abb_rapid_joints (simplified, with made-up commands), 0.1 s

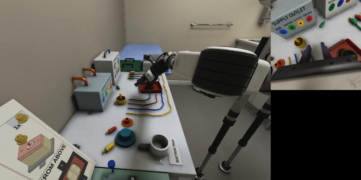R joints -14 106 97 125 130 69 -91, 640 -382 100, 61 -41 -68, -56 -83 0, 34. Torso joints 583. Camera 805 233 438, -20 -83 -52, -97 24 -1
MoveAbsJ [-14.2,106.3,97.2,125.5,130.0,68.7,-90.9], v10, fine, tool0;
g_MoveTo 34.0;
Set_torso [582.8];

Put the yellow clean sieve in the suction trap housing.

MoveAbsJ [-18.8,105.7,98.0,121.9,130.5,64.9,-87.6], v400, fine, tool0;
